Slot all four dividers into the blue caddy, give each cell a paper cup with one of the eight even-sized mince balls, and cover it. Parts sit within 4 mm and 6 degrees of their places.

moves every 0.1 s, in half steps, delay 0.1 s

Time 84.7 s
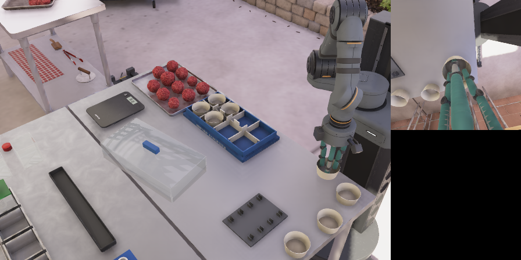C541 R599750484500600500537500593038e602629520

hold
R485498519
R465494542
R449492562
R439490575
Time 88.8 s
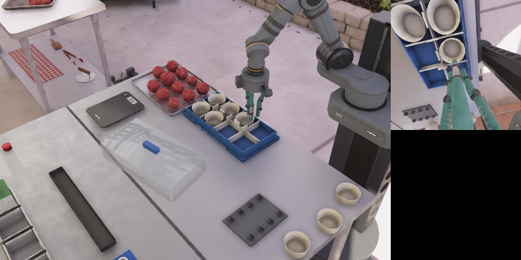C541 R545746552499600500537500593026e584629561

R567502417
R567502417
R567502417
R567502417
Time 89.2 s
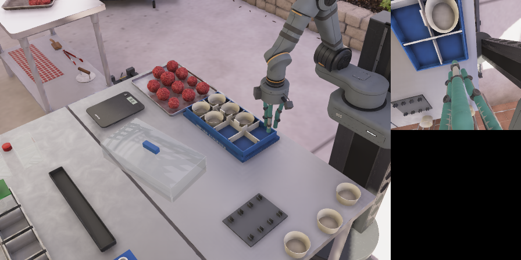C541 R559746534499600501537500593026e590626552

R567502417e525504462
R567502417e526510464
R568502418e519506457
R569502415
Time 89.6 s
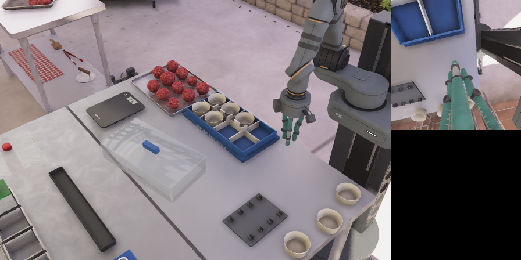C541 R573747516499600501537500593026e596626544

R566504412
R566502415
R567502417
R567502417
